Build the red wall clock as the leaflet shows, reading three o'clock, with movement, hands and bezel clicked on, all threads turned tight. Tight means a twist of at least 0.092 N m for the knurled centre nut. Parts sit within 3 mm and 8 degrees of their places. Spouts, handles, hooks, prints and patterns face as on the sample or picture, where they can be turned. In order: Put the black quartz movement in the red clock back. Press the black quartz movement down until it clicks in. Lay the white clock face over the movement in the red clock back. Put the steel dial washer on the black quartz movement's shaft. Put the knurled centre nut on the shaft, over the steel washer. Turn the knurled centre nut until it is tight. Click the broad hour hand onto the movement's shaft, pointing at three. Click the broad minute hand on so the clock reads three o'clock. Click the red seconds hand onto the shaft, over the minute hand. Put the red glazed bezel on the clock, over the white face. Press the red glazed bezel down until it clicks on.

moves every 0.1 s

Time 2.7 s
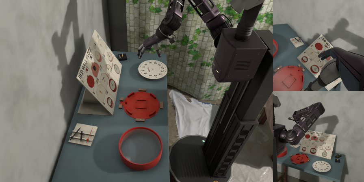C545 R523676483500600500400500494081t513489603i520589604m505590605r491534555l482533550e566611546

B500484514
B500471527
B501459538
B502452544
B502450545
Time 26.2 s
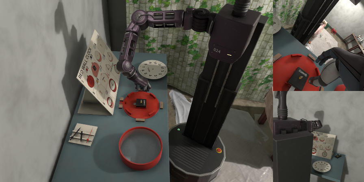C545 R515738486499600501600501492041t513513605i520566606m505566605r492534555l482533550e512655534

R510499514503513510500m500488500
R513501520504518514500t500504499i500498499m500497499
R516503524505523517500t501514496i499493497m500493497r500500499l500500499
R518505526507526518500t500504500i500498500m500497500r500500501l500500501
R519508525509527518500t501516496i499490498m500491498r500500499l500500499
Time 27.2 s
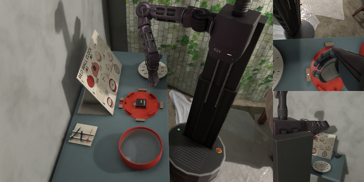C545 R528744511464581547551559438008t513531603i520551605m505551604r492534555l482533549e518654552

R514519525519528510500
R513520524519527508500
R512520522518524506500
R511519519515521504500
R508515514512516503500
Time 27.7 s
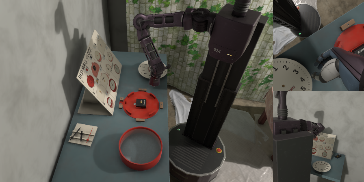C545 R536755526487552585508586449014t513526604i520553605m505553605r492534555l482533550e515663539

R505509509508511502500
R503504505
R502501501
hold
hold
hold
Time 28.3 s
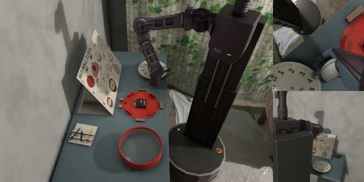C545 R537758529494545589502589455014t513526604i520553605m505553605r492534555l482533550e515666537

R500504501
R500509504
R500512509500501499500
R500513513e504507507
R500509515
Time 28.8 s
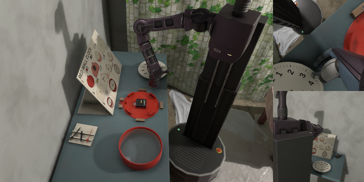C545 R537762533496545589503589455014t513526604i520553605m505553605r492534555l482533550e515668538

R500504515
R501502511
R501500507
hold
hold
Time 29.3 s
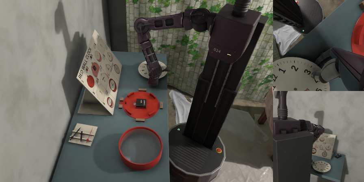C545 R536764538496546589502589455014t513526604i520553605m505553605r492534555l482533550e516668541

hold
Rt500505500i500496500m500496500
hold
Rt500505500i500495500
Rt500505500i500495500m500496500
Rt500505500i500495500m500496500
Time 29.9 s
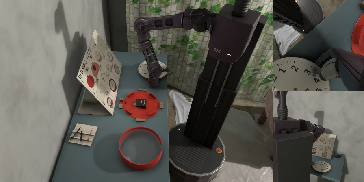C545 R536764538496546589503589454004t513531605i520548605m505548605r492534555l482533550e516668541

Rt500505500i500495500
Rt500500499m500496500
Rt501509497i499495498m500497499
Rt503525488i497488494m500490494r500500498l500500498
Rt506539476i495482490m499485489
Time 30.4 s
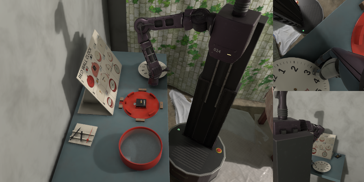C545 R536764538496546589503589455000t513534604i520544605m505545605r492534555l482533550e516668541

Rt507540472i494480489m498482488r500500497l501500498
Ri494479488m497482488l501500498
Rt506537474r500500498
Ri494478488m498481487r500500498l500500498
Rr500500498l500500498
hold
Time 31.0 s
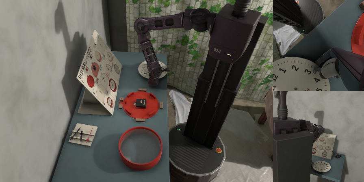C545 R537764538496545589503589455000t513537603i520544605m505545605r492534551l482533546e516668541

R500498500501500500500r500500498l500500498
R500496500502500500500
R501493499504500500500
R501490499506500500500r500501498l500501499
R501488498509500500500
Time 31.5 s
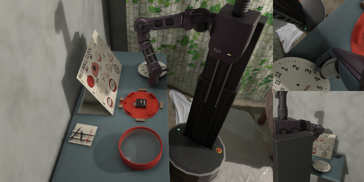C545 R536761538496540591503592460000t512537603i520544605m505545605r492534549l482533544e516667540

R501486499511500501500
R501484499512499501500
R501483498512499500500t507537474r499501499l500501499
R501483499511500500500
R501486499508500501500e496495490
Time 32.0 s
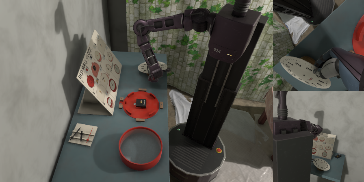C545 R536751538495520598502598480000t512536604i520543605m505544604r491535547l482535543e515668536

R501490499505500500500e496495486
R501494499504500500500e497496491
R501497500e499499497
Rt508538473i495480488m499483489r500501500e500500500
hold
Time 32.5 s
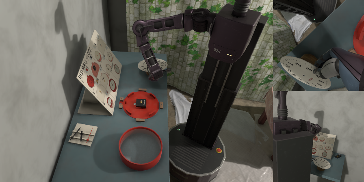C545 R536749538494516599501599484000t512536604i520543605m505544604r491535547l482535543e514666532

hold
R500500498500503500500
R499500497500507500500
R497499496500512500500
R496499495501516500500
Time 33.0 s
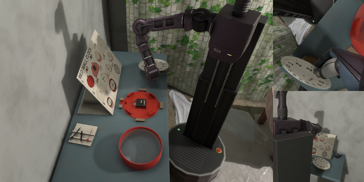C545 R536749537507516598500599484000t512536604i519543605m505544603r491536547l482535543e514666533

R494500494501520501500
R494500493501522501500
R494499493501522500500
R494499494500522500500
R495499495500523500500
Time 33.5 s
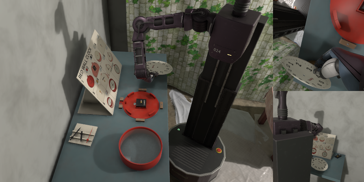C545 R534749534542515590494599486000t512536604i519543605m505544603r491536547l482535543e514664536

R495500495501523500500
R494500494501522500500
R495499495501522500500
R495499495501523500500
R495499495500523500500e501498505
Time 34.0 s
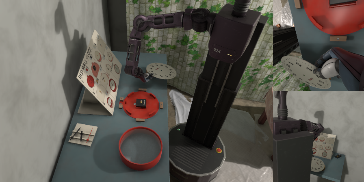C545 R531749530578514561489599492000t512536604i519543605m505544603r491536547l482535543e515664539

R496499495500522500500e501498505
R496500496501522500500e502500506
R496500496501523500500e502501506
R496499496501523500500
R496499496500523500500
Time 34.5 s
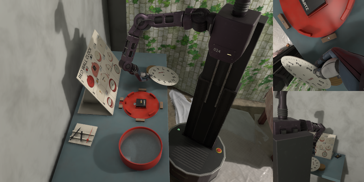C545 R529749526596513524487599498000t512536604i519543605m505544603r491536547l482535543e516663543

R497499496500523499500m499484490
R497500496501522499500
R497500495501522500500
R497499495500523500500
R498499496500523499500
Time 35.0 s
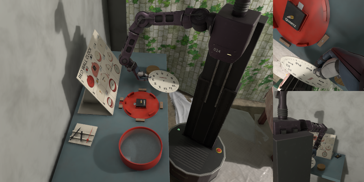C545 R527749523598512482488599503000t512536604i519543605m505544603r491536547l482535543e517663548

R498499496500523499500
R499499496500522499500
R499499496500521499500
R499500495500520499500
R500500495500517500500
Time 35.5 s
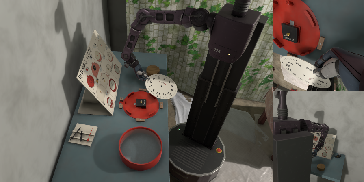C545 R526749520585511449492599507000t512536604i519543605m505544603r491536547l482535543e520661554

R500499497500513500500
R500499498500510500500
R500499498500509499500
R500500497500509499500
R501500497500509500500
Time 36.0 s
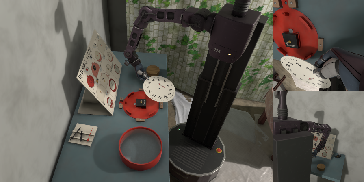C545 R525749518572510432494599509000t512536604i519543605m505544603r491536547l482535543e523661560

R501500497500510500500
R500499497500511500500
R500499497500511499500
R500499497500513499500
R500499495499518500500
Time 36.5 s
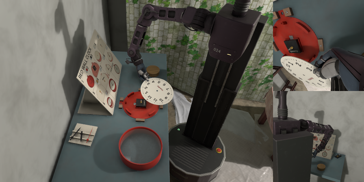C545 R524749516556510418497599510000t512536604i519543605m505544603r491536547l482535543e527661566

R499499495499521500500
R499499494500523500500e525507524
R499499493500523499500e530510525
R500499494499523499500e530511522
R500499493499523500500e530512519
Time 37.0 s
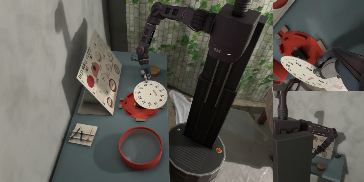C545 R522749513522509403502599510000t512536604i519543605m505544603r491536547l482535543e541665579

R499499492499523500500e529512516
R500500492499523499500e528514513
R500501492500522499500e526514510
R500502492500519500500e521514506
R500504493499515500500e515512503
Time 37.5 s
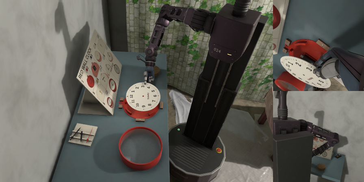C545 R520749509482509402506600508000t512536604i519543605m505544603r491536547l482535543e554671585

R500507495499511500500e511513500
R500507497500506500500e507511499
R500505498500502500500e504507499
Re502504499
hold
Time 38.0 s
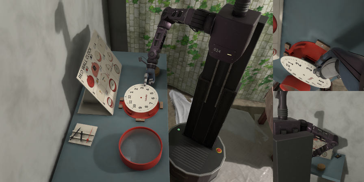C545 R520752508472508404507600506000t512536604i519543605m505544603r491536547l482535543e558676585

R501500498
hold
hold
Re507505501
Re513508502
Re516511501
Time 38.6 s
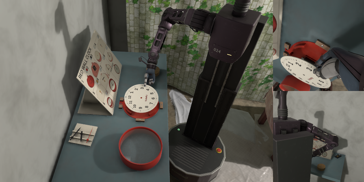C545 R520752508472508404507600506000t512536604i519543605m505544603r491536547l482535543e560677586

Re519513500
Re525518499
Re531523497
Re535528492
Re538532487
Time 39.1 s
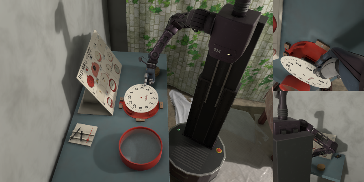C545 R520752508472508404507600506000t512536604i519543605m505544603r491536547l482535543e574687584

Re538534481
Re536535475
R500500498e531534470
R500503498e518523477
R500506498e505510489
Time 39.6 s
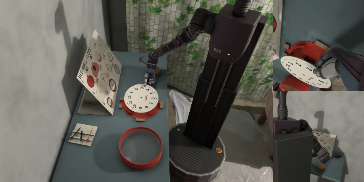C545 R520752508472508404507600506000t512536604i519543605m505544603r491536547l482535543e591704573

R500509498i495481489m499484491e498505495
R500511498500499499500e496504496
R500510499
R500508499502500500500
R500505499507500500500
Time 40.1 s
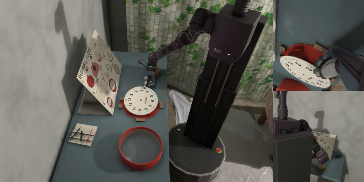C545 R520758508473509404508599507000t512536604i520543605m504544604r491536547l482535543e590706571

R500502498510499499500
R500501498512499499500
R500500498514499499500
R501499498515500498500
R501499498514500497500
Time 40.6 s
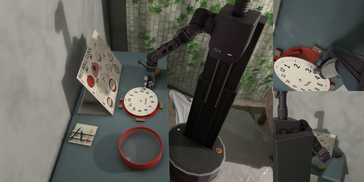C545 R520759508474531408509595530000t512536604i520543605m504544604r491536547l482535543e586704573

R500500498514500496500
R500500498513500496500
R499500498511500497500
R500499498508500498500
hold
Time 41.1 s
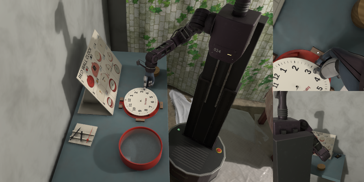C545 R520759508476550417514587548000t513537603i521544605m504545605r491536547l482535543e580704572

hold
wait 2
Rt507536474
R500501498
R500501498501500500500
hold
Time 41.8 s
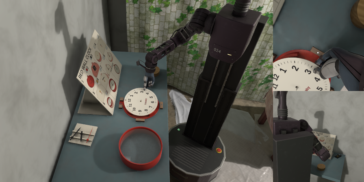C545 R520760508476551418514586549000t513537603i521544605m504545605r491536547l482535543e580704572

Rt507536475m500482488
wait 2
R500500499500499500500
R500500499500498500500
R500502500501498500500
R500503500501498499500
R500504499
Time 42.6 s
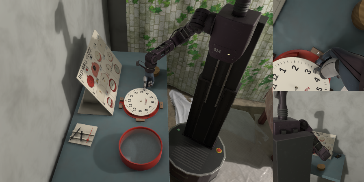C545 R520760508479552417513585550000t513537603i521544605m504545605r491536547l482535543e579704572

R500505499502499500500i493479488
R500505499
R500505499t506530482i495482491m500485491
R501505499501500499500t502512495i498493497m500494497
R501504499502500499500t500499500i500501500m500501500
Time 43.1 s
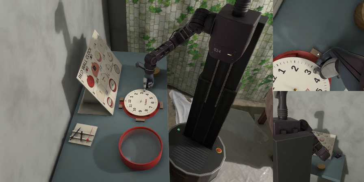C545 R520763508480553418513585552000t512537603i520545606m504545605r491536547l482535543e578705571

R500502499t500497500i501502500m500503500
Rt500497500i500503500m500504500
R500500500
R501500502
R502500505m500504500
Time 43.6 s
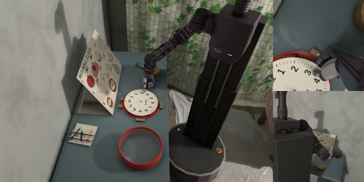C545 R520763508480555419514584553003t512532604i521548606m504547605r491536547l482535543e578705571

R503500508t501500499m500505500
R503500510
R504498512m499506502
R504496511
R503495508m499505502
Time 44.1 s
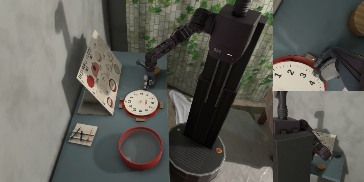C545 R521762514480555419514584553005t513532603i521549606m504551605r491536547l482535543e580702574

R501496504t500499501m500500501r500499501l500500501
R501498501t500498501m501497499l501498502
Rm502497499r500498505l500499503
Rt500498501i499500500r500499504l501498504
Rt500493501i499506500m501504500l500499505
